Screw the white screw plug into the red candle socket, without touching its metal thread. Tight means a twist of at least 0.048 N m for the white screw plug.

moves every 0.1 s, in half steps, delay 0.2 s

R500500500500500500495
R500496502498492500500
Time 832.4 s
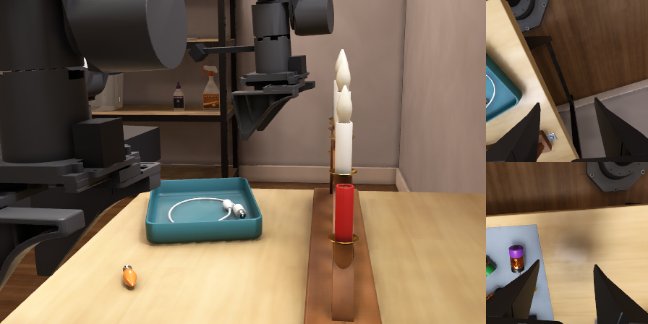C513 R459548346500600499530501596075 L503547490499600501531499595075

R498490504496478500494
R503484514494460497500
R511480531492448495495
R525478556493438493500
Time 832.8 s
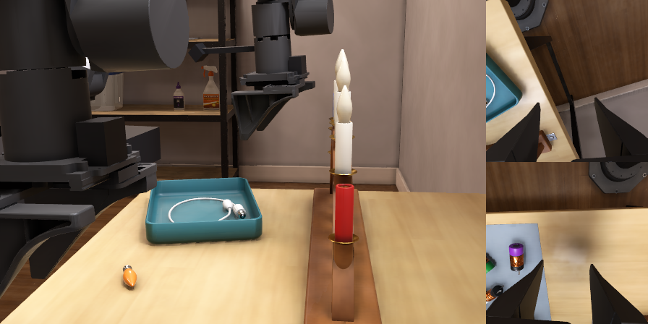C513 R460548347500600498520502598064 L503547490499600501531499595075

R541478580493432491495
R547484599493430493500
R552488613493430493495
R556494619492434495500
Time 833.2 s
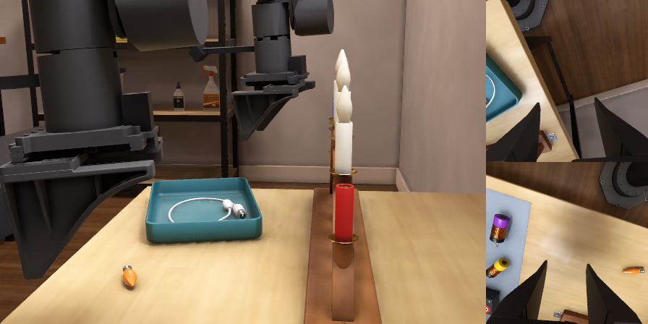C513 R464546359504600496482505598054 L503547490499600501531499595075

R555502625492436497495
R553506627492440499500
R551508629492442499494
R551508629492442499500
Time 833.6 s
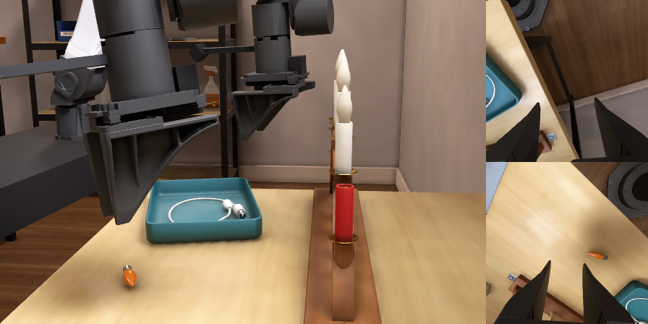C513 R474544379510599494448510585044 L503547490499600501531499595075

R551510631492442497495
R551514631492442497500
R549518631490442497495
R549520631490440497500
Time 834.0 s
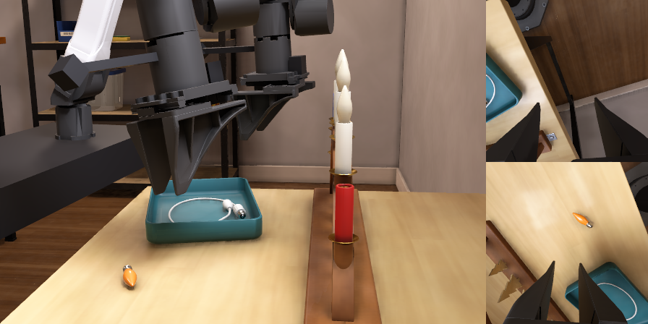C513 R484545401514599495423514562033 L503547490499600501531499595075

R549524631490436497495
R547526627490432495500
R544528616488428495500
R534526595489432493500
